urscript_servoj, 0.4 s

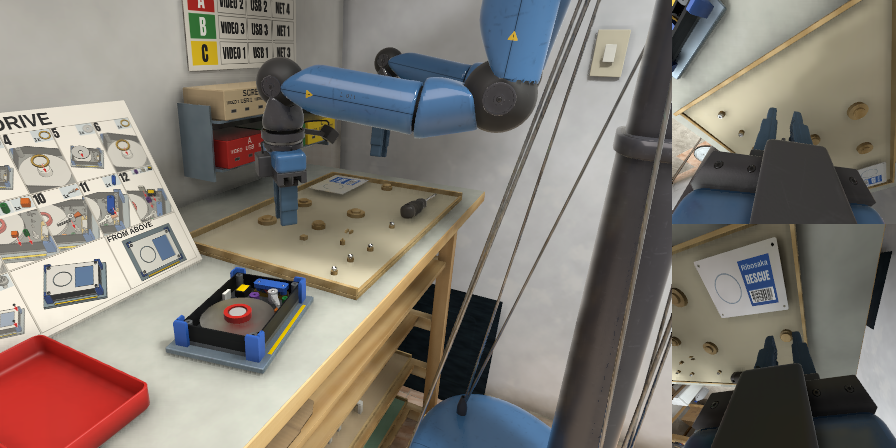R joints 6 4 95 11 -101 -4, 460 -214 99, -1 19 -98, -1 -98 -19, 24. L joints 12 -3 101 5 -96 39, 418 267 81, 4 -8 -100, 77 -63 8, 22. Torso joints 845. Base. Camera -31 899 360, 45 -82 -36, -87 -49 2
servoj([0.1089, 0.0769, 1.6542, 0.1966, -1.7589, -0.0624]) # right
rq_move(189) # right
servoj([0.2077, -0.0564, 1.7578, 0.0892, -1.6790, 0.6869]) # left
rq_move(196) # left
set_torso([0.845])
set_base([0.000, 0.000, 0.0000])

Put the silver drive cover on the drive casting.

servoj([0.1136, 0.2752, 1.3179, 0.2554, -1.6194, -0.1005]) # right
servoj([-0.0793, 0.0332, 1.6527, 0.1458, -1.6271, 0.6755]) # left
rq_move(185) # left
set_base([0.000, 0.000, -0.0003])
